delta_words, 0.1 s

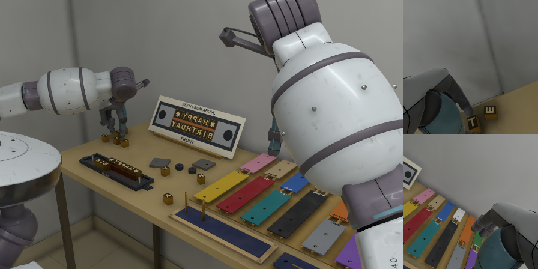R 176 275 670, 0 100 0, 64 0 77, 119, tips 21 -14 152, 30 130 154, 6 130 155. L -311 533 1328, 9 98 15, 81 2 -59, 18, tips 21 -31 153, 23 -85 155, 9 -54 93. Base. Camera 562, 0 38 92, 100 -1 0

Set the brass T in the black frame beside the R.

L close 9t500492501i500506500m500500500 B500500500
